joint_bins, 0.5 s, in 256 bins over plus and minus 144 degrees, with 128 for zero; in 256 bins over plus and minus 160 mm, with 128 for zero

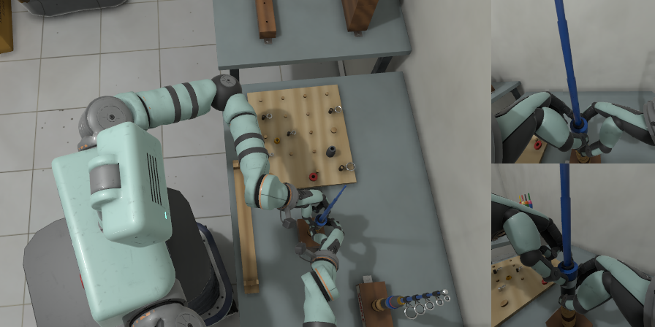R joints 55 70 -59 122 56 -33 96, 488 -103 151, -8 70 -71, 99 12 0, 19, tips 13 23 104, 18 55 105, 3 55 106. L joints 78 25 -65 113 57 -106 157, 487 -98 196, 16 -56 -82, -96 -27 0, 15, tips 13 -20 105, 13 -59 106, 6 -36 62. Torso joints 178. Base. Camera 225 -274 1305, 12 32 -94, 93 -37 0

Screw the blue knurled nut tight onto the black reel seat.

128 128 128 128 128 128 128 14 128 128 128 128 128 128 128 128 128 126 132 130 128 126 141 112 0 129 120 126 129 136 126 128 128 126 128 128 128 128
